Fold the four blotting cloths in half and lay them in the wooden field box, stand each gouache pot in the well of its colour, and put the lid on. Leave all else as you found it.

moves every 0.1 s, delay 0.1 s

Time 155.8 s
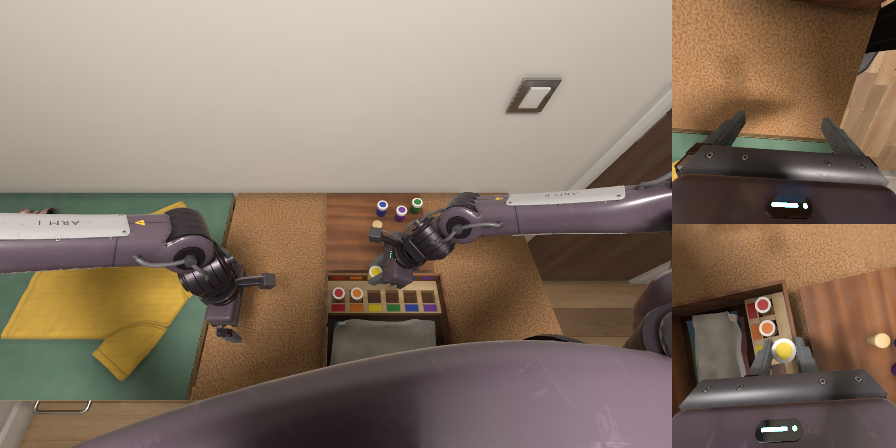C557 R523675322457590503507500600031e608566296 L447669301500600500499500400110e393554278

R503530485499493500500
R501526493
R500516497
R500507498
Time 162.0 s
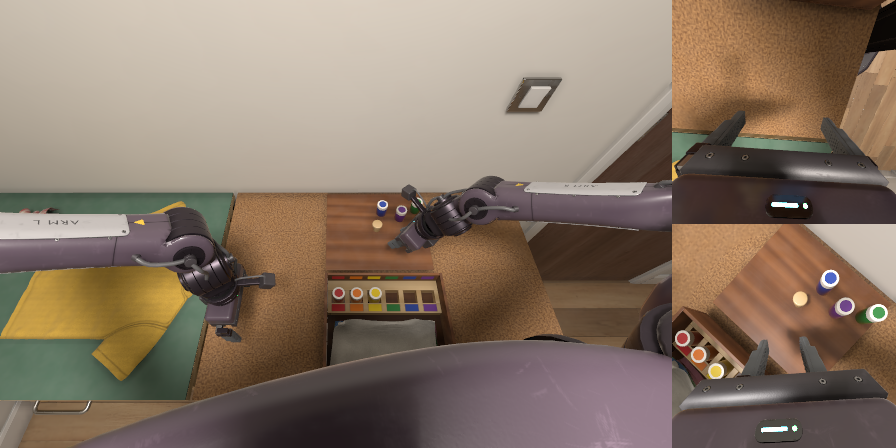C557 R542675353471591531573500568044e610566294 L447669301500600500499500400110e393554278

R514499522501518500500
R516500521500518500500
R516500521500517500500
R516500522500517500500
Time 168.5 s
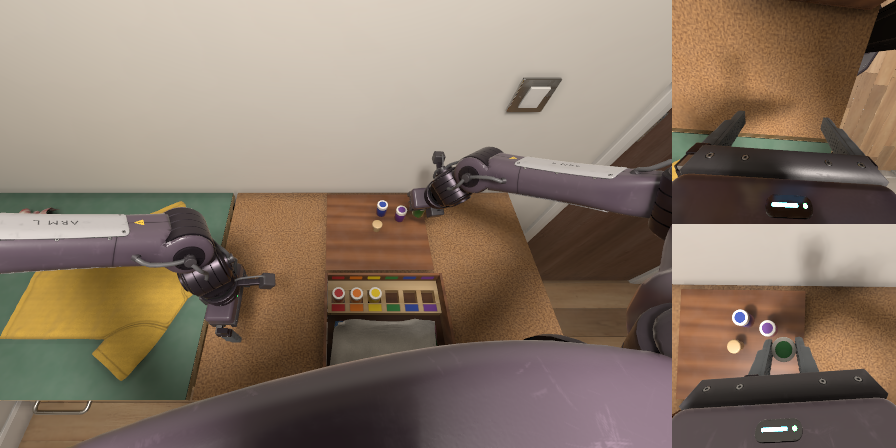C557 R557673372493590542599500517031e607568297 L447669301500600500499500400110e393554278

R490498477500483500500
R490498478500482500500e506494495
R490498478500482500500e505494496
R490498478500483500500e505494496
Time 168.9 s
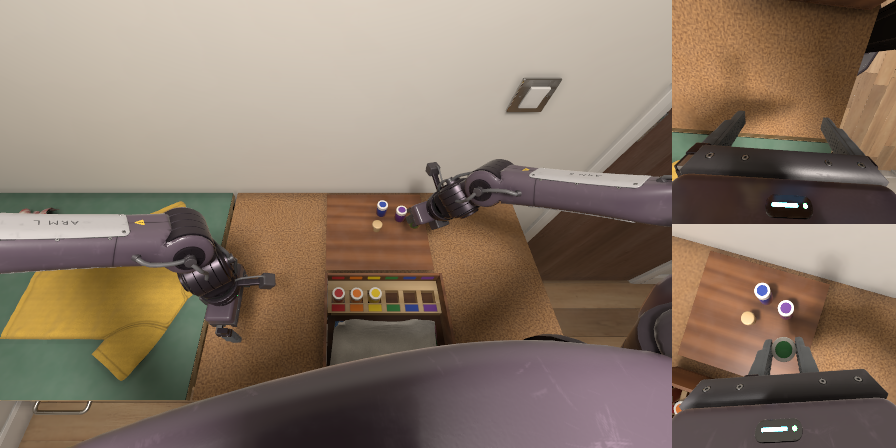C557 R553672363482591538590500543031e611565293 L447669301500600500499500400110e393554278

R491499478500483500500e505496495
R490499477500483500500
R491499476500483500500
R490499475500482500500
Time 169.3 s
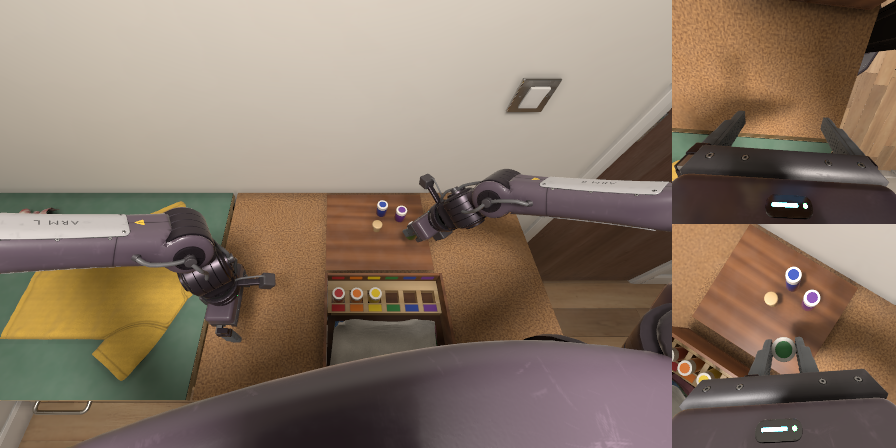C557 R549672353473591532576500565031e613563290 L447669301500600500499500400110e393554278

R490499475500482500500
R490500476500483500500
R490500476500483500500
R491500475500483500500
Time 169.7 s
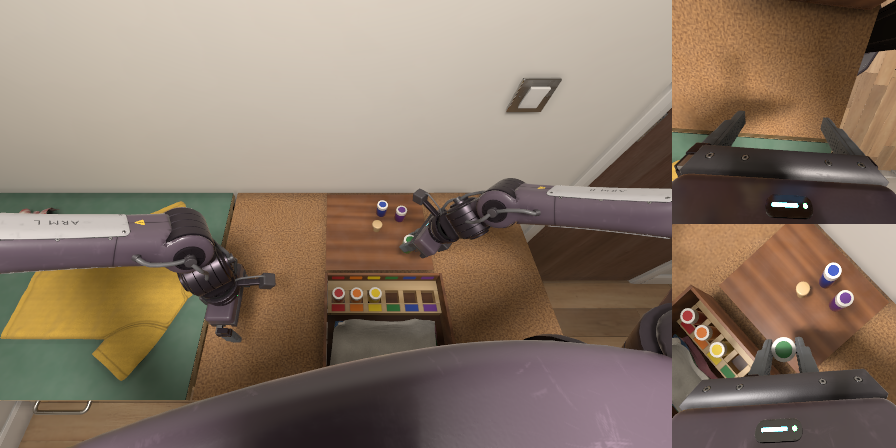C557 R545672343465591524556500583031e615563288 L447669301500600500499500400110e393554278

R491500475500483500500
R491500474500482500500
R490501474500482500500
R490502475500483500500
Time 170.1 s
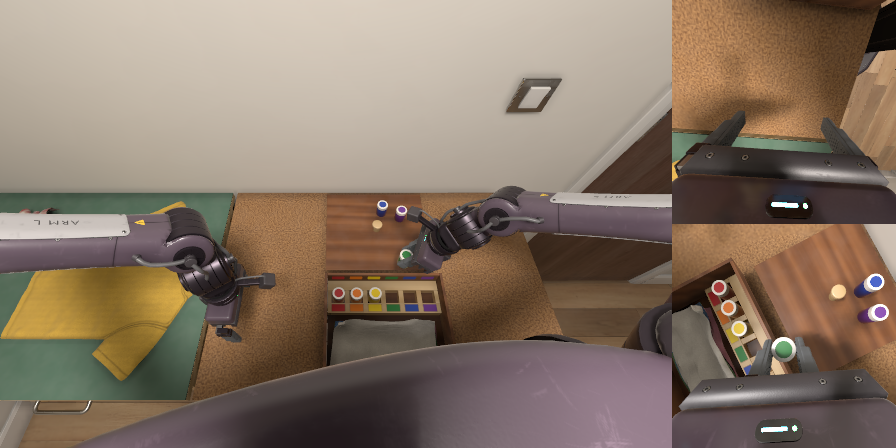C557 R541673334460591515535500594031e616562287 L447669301500600500499500400110e393554278

R490502474499483500500
R491503472499483500500
R491507473500484500500
R493519478500488500500e491507511
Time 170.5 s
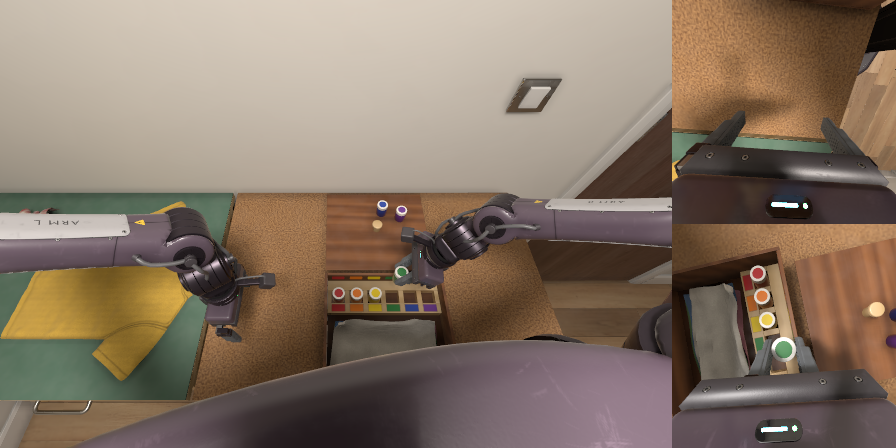C557 R537675323458591504510501600031e615563288 L447669301500600500499500400110e393554278

R496529486500493500500
R498525494
R500516497500499500500
R500507499
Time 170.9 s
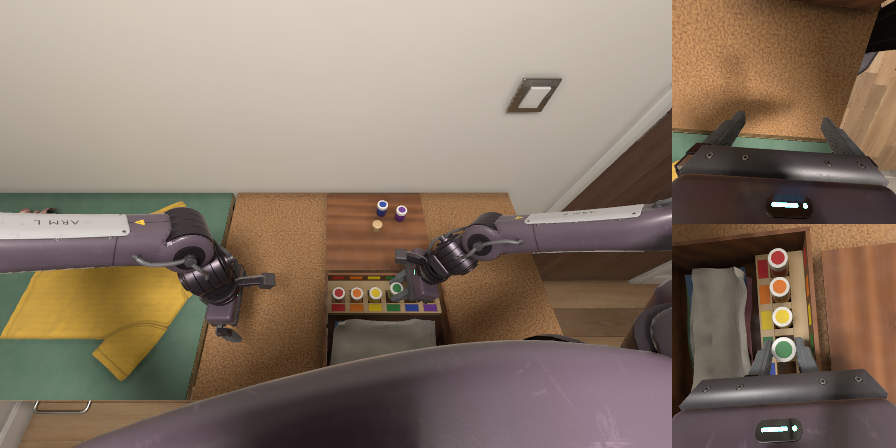C557 R536686318457591499500501600031e611568292 L447669301500600500499500400110e393554278

hold
hold
hold
hold
hold
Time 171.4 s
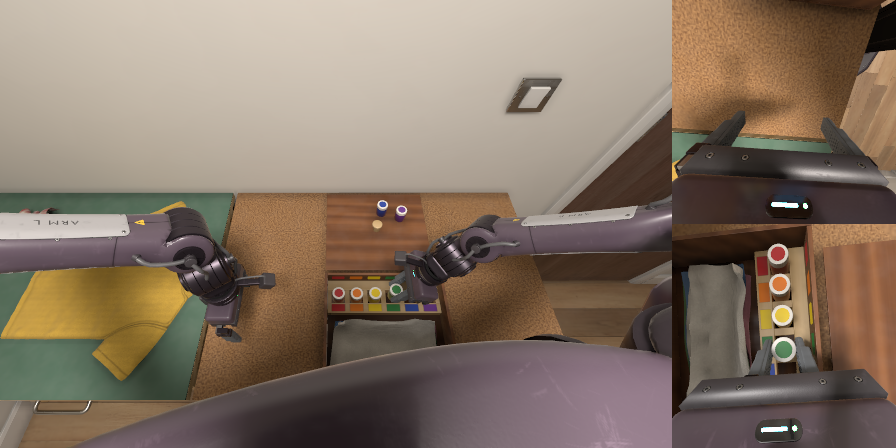C557 R536686318458591499500501600031e611568292 L447669301500600500499500400110e393554278

hold
R500500500
hold
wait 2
R498499498
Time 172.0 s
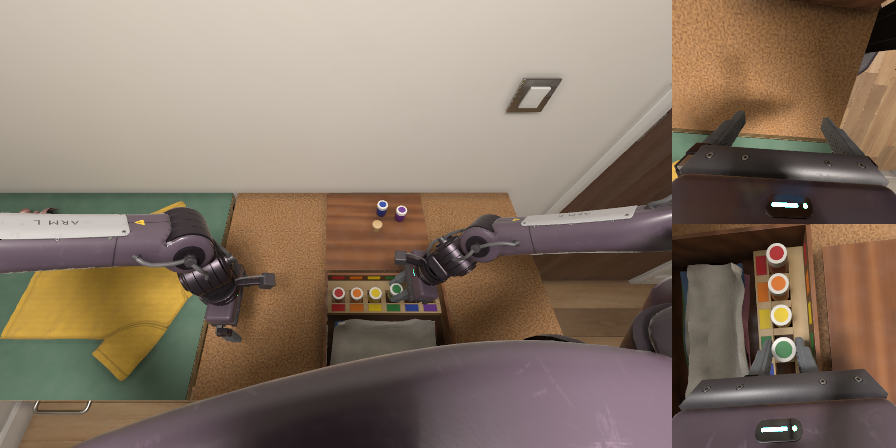C557 R536687318458591499500501600031e611568292 L447669301500600500499500400110e393554278

R498500498
R498501499
R499502499
R499502499
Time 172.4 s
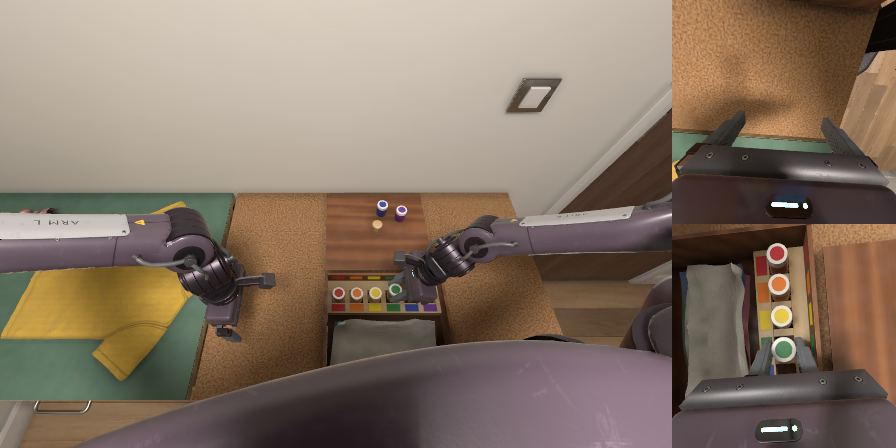C557 R535687318458591499500501600031e610569293 L447669301500600500499500400110e393554278

R499502499
R500502499
R500502499
hold
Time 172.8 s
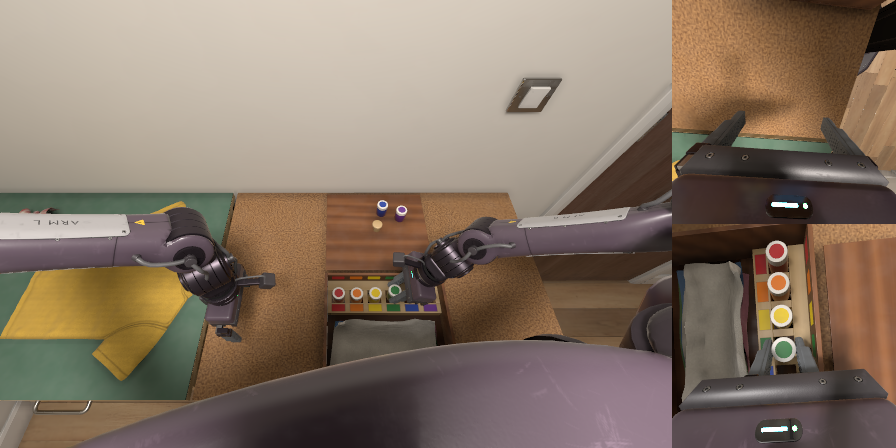C557 R535688318457591499500501600031e610569293 L447669301500600500499500400110e393554278

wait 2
R500500499
R500502499
R500503499
R499504499
